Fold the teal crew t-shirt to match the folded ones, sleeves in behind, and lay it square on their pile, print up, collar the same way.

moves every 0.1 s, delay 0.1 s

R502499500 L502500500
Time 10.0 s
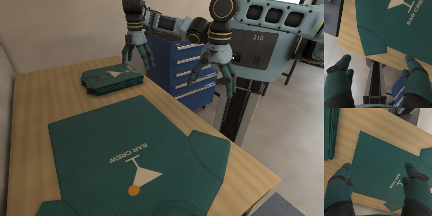C535 R475572434500600500583500444112t519434631i519566631m481566631r481434631e483542506 L539568375500600500417500556112t519566631i519434631m481434631r481566631e612524352

B500500495
B500500483
L501499501 B500500467
B500500452
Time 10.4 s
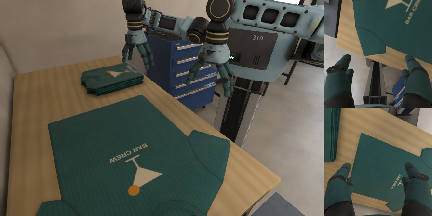C535 R474572438500600500581500441112t519434631i519566631m481566631r481434631e484541508 L537568377500600500419500559112t519566631i519434631m481434631r481566631e609524352

B500500441
B500500434
B500500432
R502499500 B500500434
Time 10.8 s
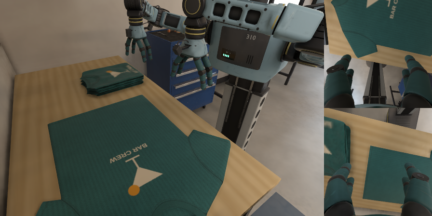C535 R472572458500600500571500429112t519434631i519566631m481566631r481434631e494542528 L525568389500600500429500571112t519566631i519434631m481434631r481566631e592524353

B500500441
B500500451
B500500465
B500500482
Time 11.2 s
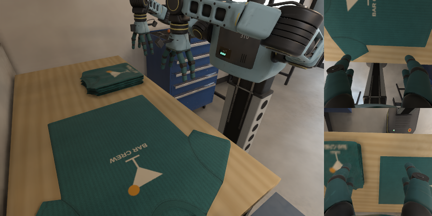C535 R475572484500600500556500417112t519434631i519566631m481566631r481434631e508542546 L514568405500600500444500583112t519566631i519434631m481434631r481566631e573524356

hold
hold
hold
hold
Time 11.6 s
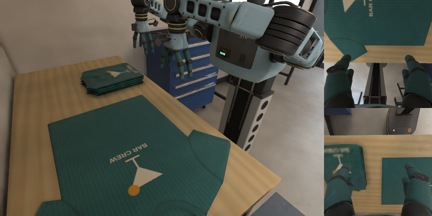C535 R476572485500600500554500416112t519434631i519566631m481566631r481434631e511541549 L513568406500600500446500584112t519566631i519434631m481434631r481566631e570524357

R501500500t500501500i500499500m500499500r500501500 L502500499t500499500i500501500m500501500r500499500
R499502496500497500500t500512500i500488500m500488500r500512500 L504502491500497500500t500488500i500512500m500512500r500488500
R496504491500494500500 L507505481500494500500
R493506487500491500500t500511500i500489500m500489500r500511500 L509508471500491500500t500489500i500511500m500511500r500489500
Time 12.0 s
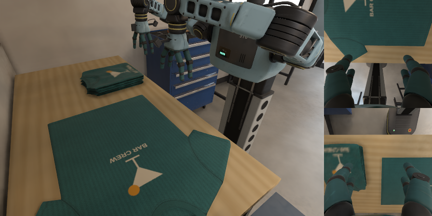C535 R475572485500600500556500417103t519441632i519560632m481560632r481440632e511541548 L513568405500600500444500583103t519559632i519440632m481440632r481560632e571524356

R492508484500489501500t500511499i500490499m500490499r500510499 L510511465500489500500t500489500i500511500m500511500r500489500
R490510483500487501500t500511500i500489500m500489500r500511500 L511513460500487500500t500489500i500511500m500511500r500489500
R489511482500486501500t500511500i500489500m500489500r500511500 L512514457500486500500t500489500i500511500m500511500r500489500
R488513480500484500500t500512500i500489500m500489500r500511500 L513516454500484500500t500489500i500511500m500511500r500489500
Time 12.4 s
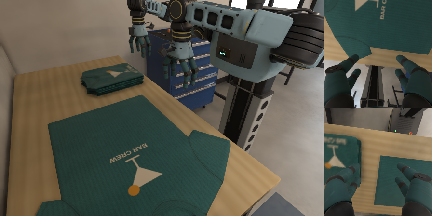C535 R472576480500600500566500425076t519455631i519547631m481547631r481453631e509538545 L516572393500600500434500575076t519545631i519453632m481453632r481547631e576526349

R487514479499483500500t500511500i500489500m500489500r500511500 L514517452500483500500t500489500i500511500m500511500r500489500
R487517478499481501500t500505500i500491500m500491500r500510500 L515520450500481500500t500496500i500510500m500510500r500490500
R487518478499480501500t500503500i500495500m500495500r500505500 L515521449499480500500t500496500i500504500m500504500r500496500
R487520478499479501500t500502500 L515523449499479499500t500499500
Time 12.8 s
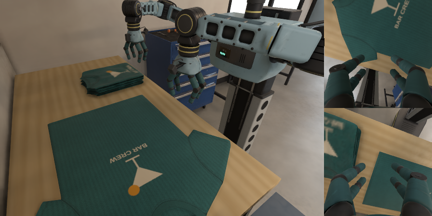C535 R467581473501600500580499440054t519465631i519536631m481536631r481465631e505533540 L520578377500600501420499560055t519535631i519465632m481465632r481536632e586530341

R487521479499478501500t500508499i500491499m500491499r500508499 L515524449499479499500t500494499i500506499m500506499r500494499
R487523479499477501500t500503499i500496499m500496499r500505499 L515526450500478500500t500499500i500501500m500501500r500499500e527512486
R487524480500477501500t500499500i500499500m500499500r500501500 L515527452500477500500t500495499i500508499m500508499r500492499e526511488
R488525481500477501500i500503500m500503500r500497500 L515528454499477500500t500501500i500499500m500499500r500501500e524511490
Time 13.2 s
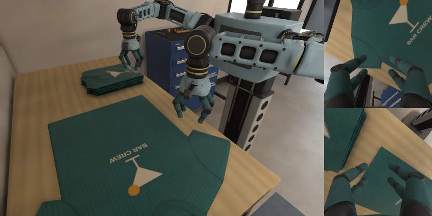C535 R462589466501600500593499462044t519470630i519530631m481530631r481470631e500531533 L525587360500600501407500538048t519532631i519467631m481467631r481533631e596535335

R489526482499477501500 L514529457499476500500i500499500m500499500r500501500e520512492
R490528484499476501500 L513530460499476500500
R491529486499476501500 L512530464499477500500
R492529488499477501500 L511530467499477500500t500501500
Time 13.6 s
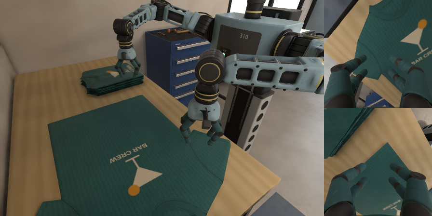C535 R458598459501600500599499489049t519467631i519533631m481533631r481467631e496532526 L529597345500600500401500510048t519532631i519468631m481468631r481533631e604539332

R494529489499477501500 L510530470500478500500
R495528491499478501500 L509530474500478500500
R496528492500479501500 L509529478500479500500
R496527494500480500500 L508528482499480500500
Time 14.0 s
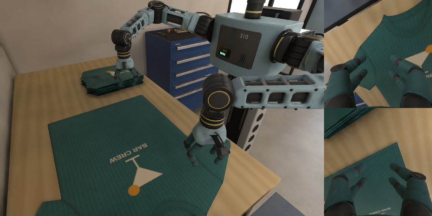C535 R456608456500600500599500515050t519467631i519533631m481533631r481467631e493534521 L532608335501600501401501484049t519533631i519467631m481467631r481533631e608543330

R497527496500481500500 L507527484499481500500
R498525497499482500500 L506526487499483501500
R499524498499484501500 L505524490499484501500
R500521499499485501500 L505522492500485501500
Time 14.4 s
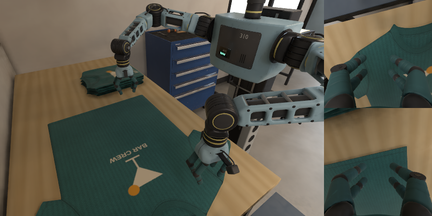C535 R454616454501600500594499535050t519467631i519533631m481533631r481467631e491538517 L534616330501600500406501465049t519533631i519467631m481467631r481533631e609547330

R500519499500487501500 L504520494500487500500
R500517500500489501500 L504517495500489500500
R501515500500491500500 L503514497499491500500
R501509500500494500500 L502509499499494500500
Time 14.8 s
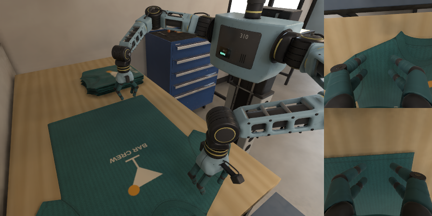C535 R454623453500600500587500549050t519467631i519533631m481533631r481467631e490540515 L535623327500600500413500451049t519533631i519467631m481467631r481533631e609549330

hold
R501501501
L501500500
hold
hold
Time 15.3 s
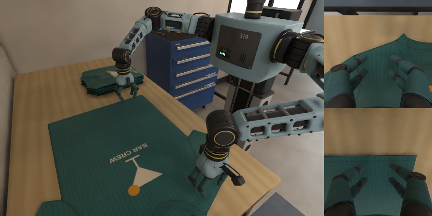C535 R454626453500600500584500554050t519467631i519533631m481533631r481467631e490541515 L536626327500600499416500446049t519533631i519467631m481467631r481533631e609550330

R501499500
L501499501
R502498500
hold
L501499501
R501499501
